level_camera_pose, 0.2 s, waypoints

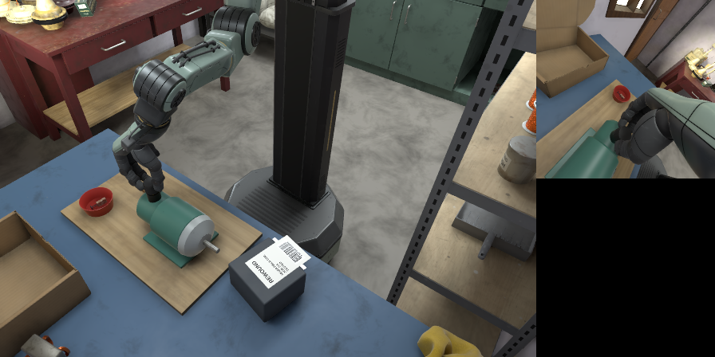R -256 615 619, 18 98 -11, -85 21 49, 24, tips 19 33 148, 31 76 150, 8 77 150, -13 51 68. Base. Camera 771, 0 70 72, 100 0 0
R436654405518598489415521549024t500500500i500500500m500500500r500500500 B500500500

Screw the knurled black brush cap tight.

R436654405515598486429521567009t501519495i499492498m500492498r500499501
